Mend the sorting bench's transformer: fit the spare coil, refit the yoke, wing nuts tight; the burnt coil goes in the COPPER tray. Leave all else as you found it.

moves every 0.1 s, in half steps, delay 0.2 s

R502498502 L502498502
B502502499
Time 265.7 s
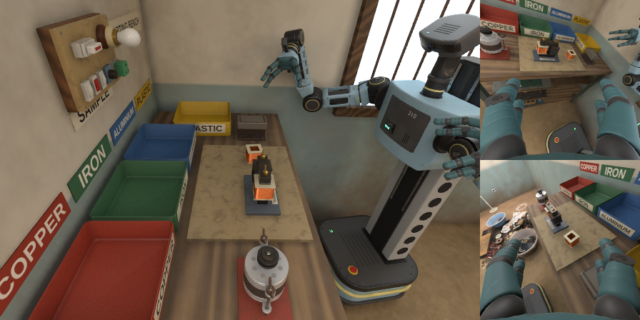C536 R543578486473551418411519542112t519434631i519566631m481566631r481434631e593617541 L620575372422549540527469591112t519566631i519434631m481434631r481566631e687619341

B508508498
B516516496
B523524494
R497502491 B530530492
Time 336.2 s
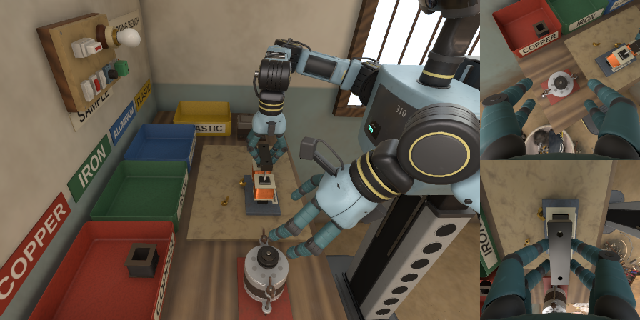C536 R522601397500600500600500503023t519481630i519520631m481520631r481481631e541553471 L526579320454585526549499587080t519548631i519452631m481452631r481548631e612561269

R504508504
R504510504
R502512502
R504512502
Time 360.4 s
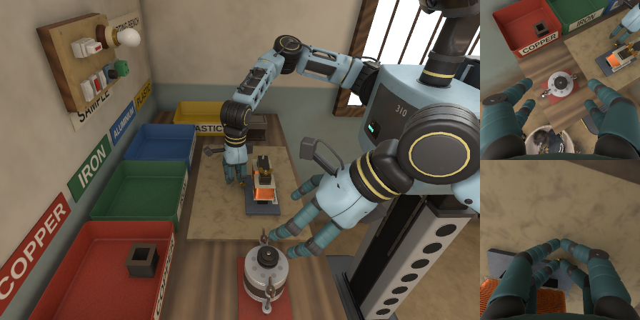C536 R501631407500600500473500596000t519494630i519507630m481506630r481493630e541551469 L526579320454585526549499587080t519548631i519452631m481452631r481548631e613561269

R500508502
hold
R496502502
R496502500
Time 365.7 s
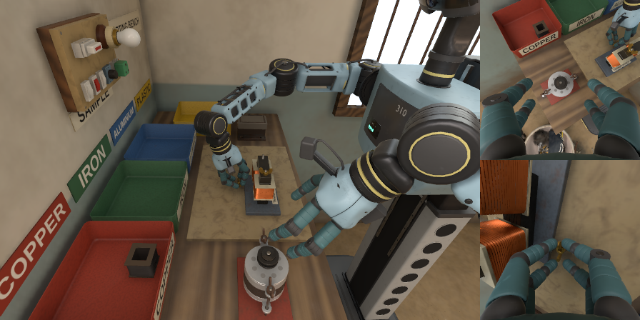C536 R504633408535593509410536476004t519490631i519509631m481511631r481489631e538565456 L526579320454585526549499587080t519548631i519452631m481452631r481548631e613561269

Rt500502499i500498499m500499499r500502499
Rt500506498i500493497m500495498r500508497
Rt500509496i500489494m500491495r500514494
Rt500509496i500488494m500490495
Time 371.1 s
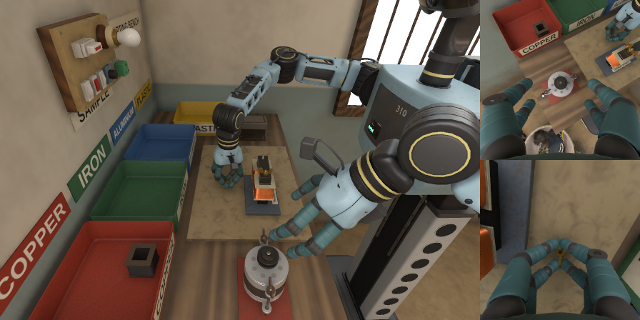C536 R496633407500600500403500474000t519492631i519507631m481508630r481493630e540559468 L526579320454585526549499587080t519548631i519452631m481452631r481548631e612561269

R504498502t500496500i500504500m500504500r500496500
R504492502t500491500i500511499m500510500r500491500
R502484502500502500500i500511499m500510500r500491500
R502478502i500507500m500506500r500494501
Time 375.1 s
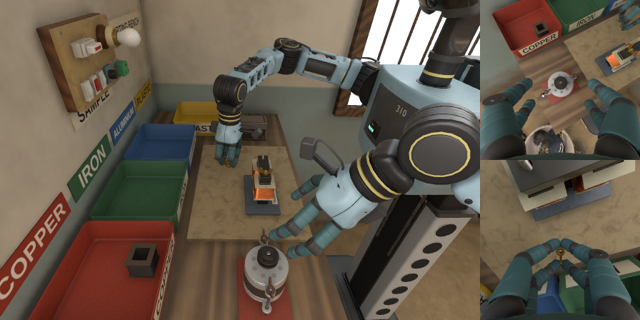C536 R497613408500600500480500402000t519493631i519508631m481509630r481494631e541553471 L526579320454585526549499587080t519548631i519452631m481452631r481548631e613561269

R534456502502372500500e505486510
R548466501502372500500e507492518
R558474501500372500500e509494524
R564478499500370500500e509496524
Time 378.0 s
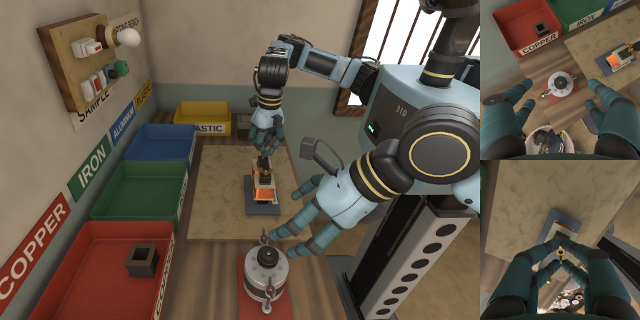C536 R522602407500600500588500548000t519493631i519508631m481509631r481494631e544551480 L526579320454585526549499587080t519548631i519452631m481452631r481548631e612561269

R502508502
R502510502
R504510502
R504508502498508500500
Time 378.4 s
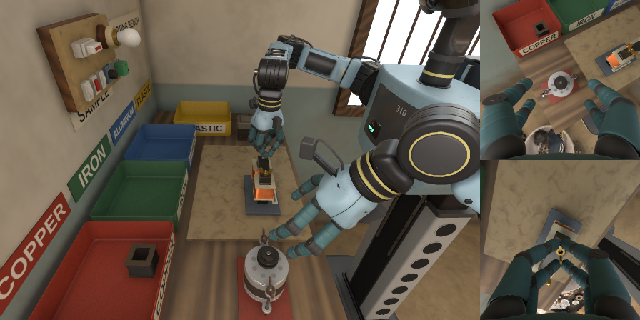C536 R522603407500600500588500548000t519493631i519508631m481509631r481494631e544552480 L526579320454585526549499587080t519548631i519452631m481452631r481548631e612561269

R502504502498522500500
R502502504498546500500
R502502504500570500500e502494502
R502502504500590498500
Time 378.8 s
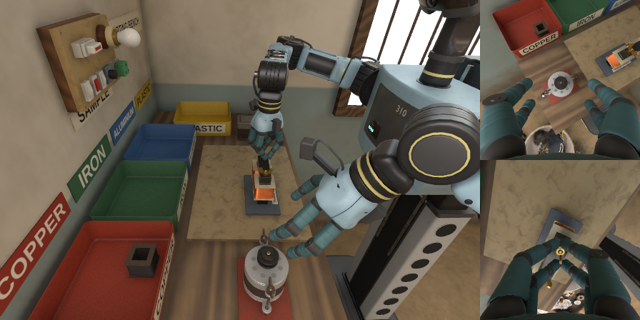C536 R522604407500600500590500544000t519493631i519508631m481508631r481494631e544552480 L526579320454585526549499587080t519548631i519452631m481452631r481548631e612561269

R502502504498600498500
R502502504498606498500e502490500
R502502504498606500500
R502502504500606500500
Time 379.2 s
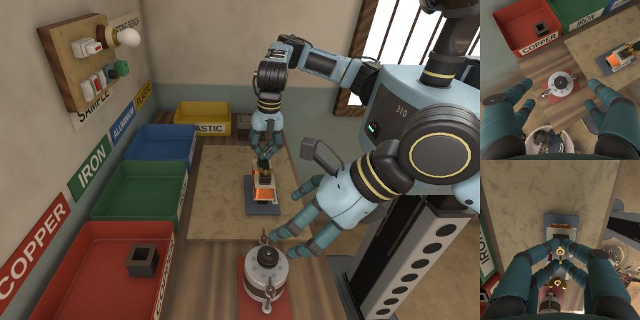C536 R522604407500600500600500502000t519493631i519508631m481508631r481494631e544551480 L526579320454585526549499587080t519548631i519452631m481452631r481548631e612561269

R502502504500602500500
R502502504498584500500
R504502504498554500500
hold
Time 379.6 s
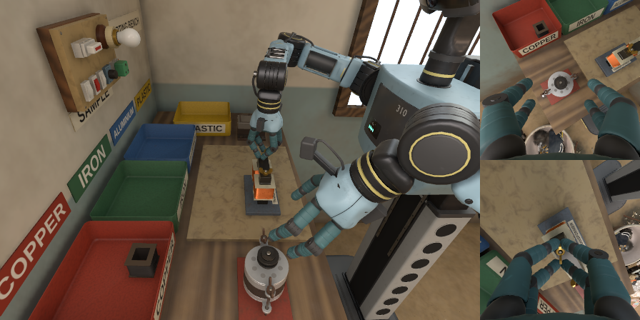C536 R522604407500600500584500446000t519493631i519508631m481509631r481494631e544550480 L526579320454585526549499587080t519548631i519452631m481452631r481548631e613561269

Rt500507498m500489495r500511495
hold
hold
R506502504494500508500t500506498i500491496m500492496r500508496e507496514
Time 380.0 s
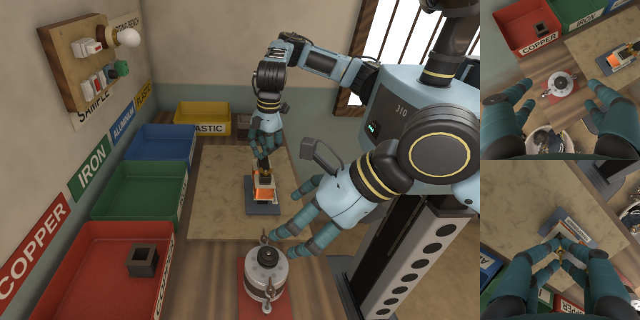C536 R522604407500600500570500428000t519493631i519508631m481509631r481494631e545549480 L526579320454585526549499587080t519548631i519452631m481452631r481548631e613561269

R508500506485500515500t500502499i500497499m500497499r500503499
R509496511470500530500t500499500i500501500m500501500r500499500
R513492515458502544500t500497500i500503500m500503500r500497500
R517490517449500553500t500496500i500504500m500504500r500496500
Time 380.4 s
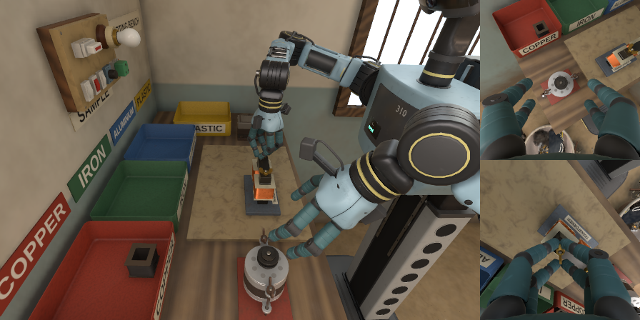C536 R522605407496600496570500428000t519492632i519508631m481509631r481493632e545549482 L526579320454585527549499587080t519548631i519452631m481452631r481548631e612561269

R519488513449500551500
R524490491462498536500i500501500m500501500r500497500
R528494467479500519500m500499500
R519498447492500508500e476490469
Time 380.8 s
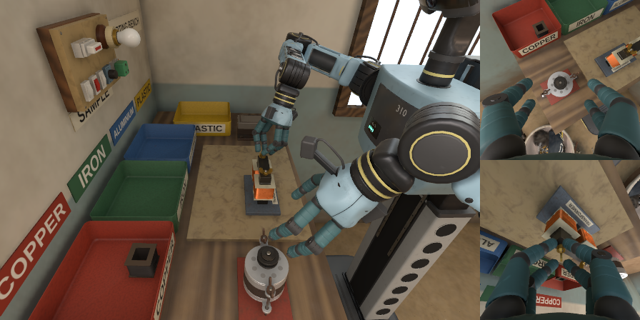C536 R524603409469590471569500428008t519488632i519512631m481513631r481489632e554552498 L526579320454585527549499587080t519548631i519452631m481452631r481548631e612561269

R503500438t500501499
R468500454
R441500481t499502499
R427500526t499502499
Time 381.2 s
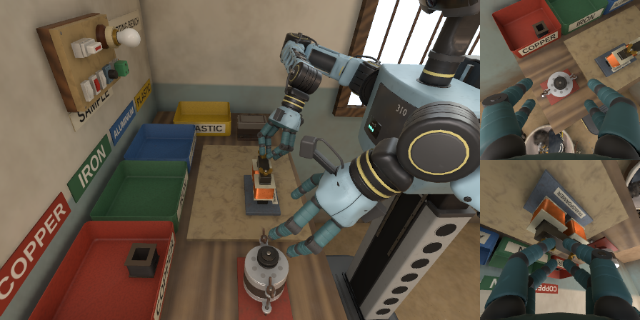C536 R526603401464587466569500428010t519486632i519512631m481512631r481488632e553552497 L526579320454585526549499587080t519548631i519452631m481452631r481548631e612561269

R431500560
R456502580t498494503
R492506578t499489505
R542500544t500495502
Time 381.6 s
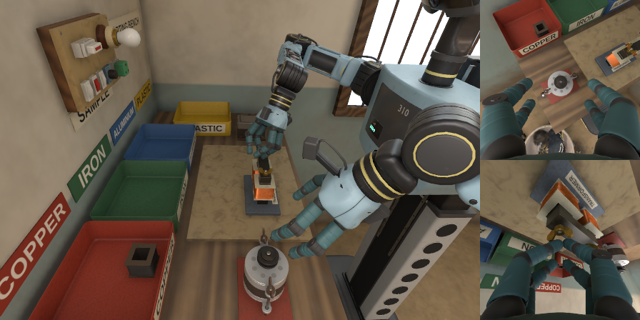C536 R516602404464587465569500428002t519494628i519512631m481512631r481488632e553553496 L527579320454585527549499587080t519548631i519452631m481452631r481548631e612561269

R576500506t501499500e515492515
R584502464
R568502431
R524500423i500504501
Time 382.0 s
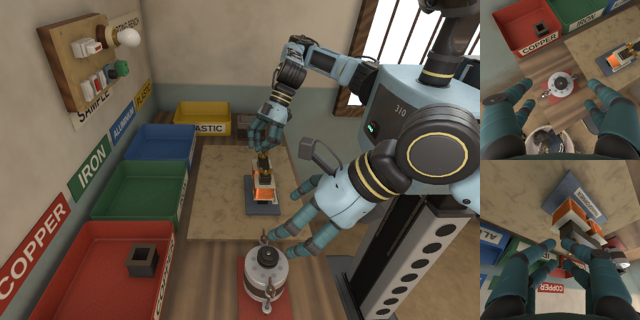C536 R521603410464586465569500428005t518487631i519508630m481512631r481488632e559555504 L526579320454585526549499587080t519548631i519452631m481452631r481548631e613561269

R481500437
R445500477
R425500520t499502500
R431500558
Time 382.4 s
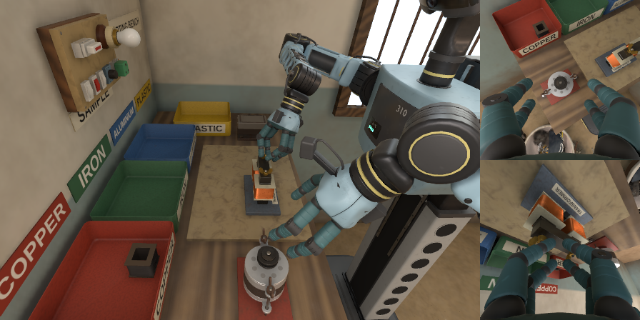C536 R524603399464587466569500428008t519488631i519511631m481512631r481488632e552552495 L526579320454585526549499587080t519548631i519452631m481452631r481548631e612561269

R448500579t498495502e545512560
R486506577t499488505
R531504554t500492502
R571502512t500498500
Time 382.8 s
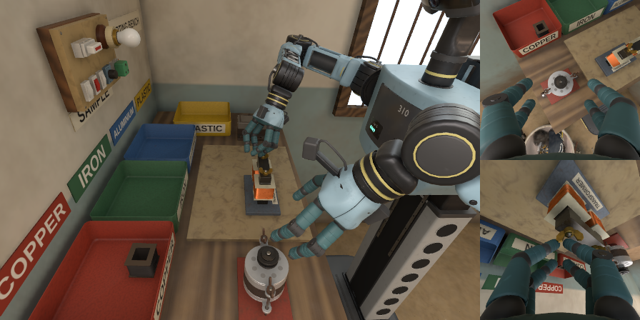C536 R515603407464587465569500428007t518490630i519513631m481512631r481488632e554554498 L526579320454585527549499587080t519548631i519452631m481452631r481548631e612561269

R590500471t500501499i500497499
R569500436
R532500420i500504502
R483502437e457488442
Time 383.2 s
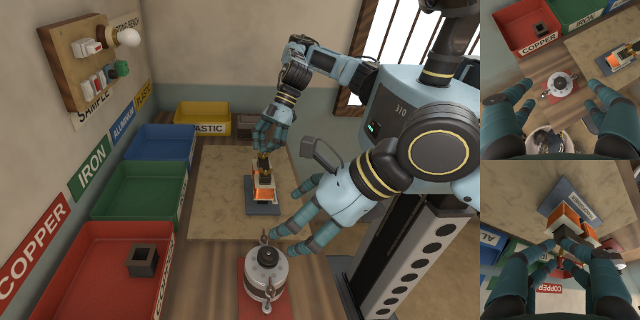C536 R524603408464586465569500428006t518487631i519508630m481512631r481488632e558554503 L527579321454585526549499587080t519548631i519452631m481452631r481548631e613561269

R448502469t500502500e478494469
R427500516t500502500
R427498554
R448500577t500495502
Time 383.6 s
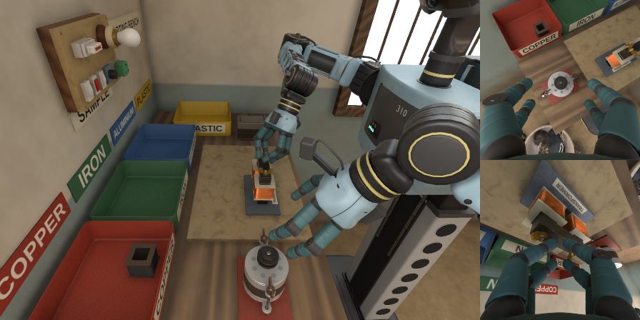C536 R522603399464587466569500428006t519491630i519512631m481512631r481488632e551552494 L526579320454585526549499587080t519548631i519452631m481452631r481548631e612561269

R480504581t500489504
R531502556t500494502
R569500518t500499501i500497499
R585502474t500501500i500496498
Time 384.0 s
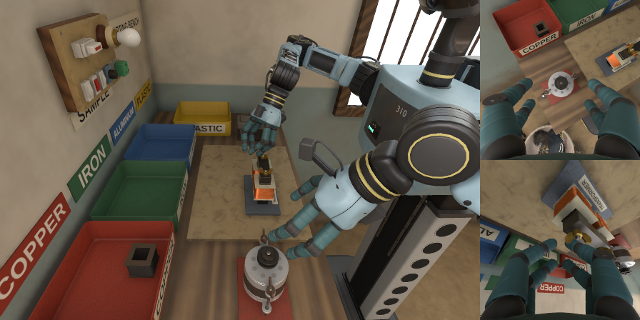C536 R514603409464586465569499428012t519488631i519516633m481512631r481488632e556555501 L526580320454585527549499587080t519548631i519452631m481452631r481548631e612561269

R575502438
R534502424i500503501e449478437
R492500431i500503501e455484442
R456500468
